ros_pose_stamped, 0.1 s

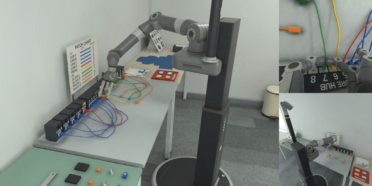R 662 111 51, 5 24 -97, -31 93 21, 0, tips 0 -14 158, 30 102 173, 0 9 160, -30 102 173. Base. Camera -403 1521 820, 45 -80 -40, -87 -50 1
pose: {position: {x: 0.6621, y: 0.1107, z: 0.0509}, orientation: {x: -0.154, y: 0.981, z: 0.113, w: 0.045}}
gripper: {position: 0.0000}
thumb: {thumb_x: 0.0000, thumb_y: -0.0143, thumb_z: 0.1583}
index: {index_x: 0.0303, index_y: 0.1017, index_z: 0.1729}
middle: {middle_x: 0.0000, middle_y: 0.0085, middle_z: 0.1600}
ring: {ring_x: -0.0303, ring_y: 0.1025, ring_z: 0.1728}
base: {forward: 0.0000, left: 0.0000, turn_left: 0.000}

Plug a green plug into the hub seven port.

pose: {position: {x: 0.6675, y: 0.1137, z: 0.0528}, orientation: {x: -0.155, y: 0.980, z: 0.112, w: 0.055}}
gripper: {position: 0.0001}
thumb: {thumb_x: 0.0000, thumb_y: -0.0090, thumb_z: 0.1552}
index: {index_x: 0.0303, index_y: 0.0957, index_z: 0.1759}
middle: {middle_x: 0.0000, middle_y: 0.0005, middle_z: 0.1561}
ring: {ring_x: -0.0303, ring_y: 0.0975, ring_z: 0.1748}
base: {forward: 0.0002, left: 0.0000, turn_left: 0.001}
